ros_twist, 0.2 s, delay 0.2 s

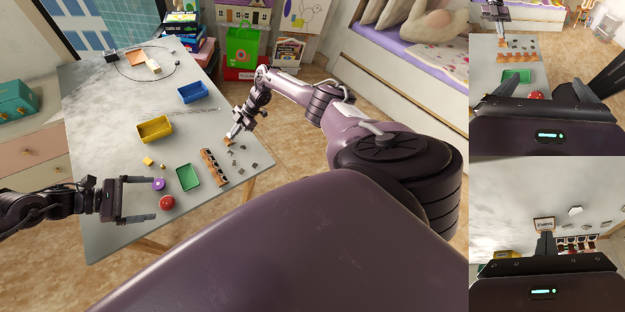R 524 -328 40, 5 62 -78, -99 10 2, 1. L 412 51 146, -32 -83 -46, -94 34 4, 110. Camera 111 -41 700, 42 -31 -86, -59 -81 0

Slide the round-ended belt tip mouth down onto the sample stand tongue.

right_twist: {linear: {x: 0.000, y: -0.002, z: 0.006}, angular: {x: 0.00, y: 0.00, z: 0.00}}
right_gripper: {position: 0.000}
left_twist: {linear: {x: 0.000, y: 0.001, z: 0.000}, angular: {x: 0.00, y: 0.00, z: 0.00}}
left_gripper: {position: 0.110}
